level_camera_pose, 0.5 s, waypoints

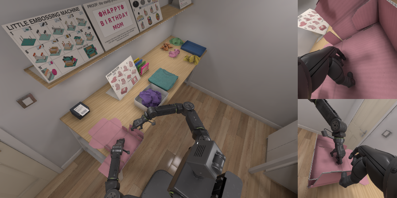R 19 1027 507, -15 96 -23, -91 -22 -35, 28, tips 12 11 90, 13 67 92, 6 37 63, -8 34 56, -18 33 50. L -83 1169 429, 0 100 0, -7 0 -100, 26, tips 12 -13 90, 13 -66 90, 6 -37 61, -8 -34 55, -18 -33 49. Base. Camera 1169, 9 77 63, 99 -12 0
R505757377485596477409478465028t500500500i500500500m500500500r500500500l500500500 L479792357500600500493500400026t500500500i500500500m500500500r500500500l500500500 B500500500

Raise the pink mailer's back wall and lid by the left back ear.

R505754379489598483408483464028t501500500i500500499r500500499l500500501 L479794357500600500493500400028t501501500i499499501m500500499l499500499 B499500500
